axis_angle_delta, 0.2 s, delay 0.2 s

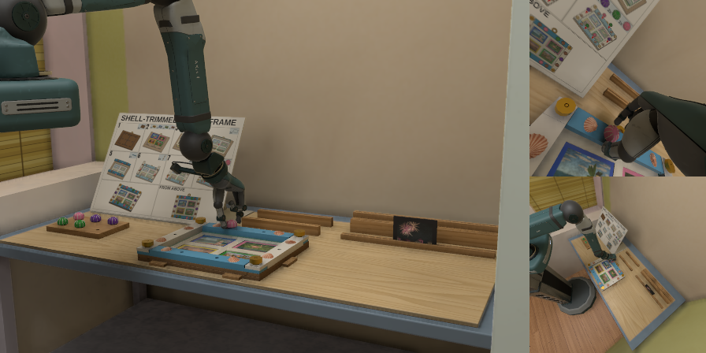R 573 99 856, 3 -3 -100, 98 21 2, 22, tips 15 21 124, 15 72 125, 6 43 72. Base. Camera -268 -1136 1259, 60 78 -19, 79 -61 -1

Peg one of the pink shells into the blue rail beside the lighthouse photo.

position: 0.0 -0.1 0.2; rotation: 0.77 0.04 0.64 0.1; gripper: 1.3; thumb: 0.0 0.6 0.1; index: -0.1 -0.7 0.1; middle: 0.0 0.0 0.1
base: 0.0 0.0 0.0
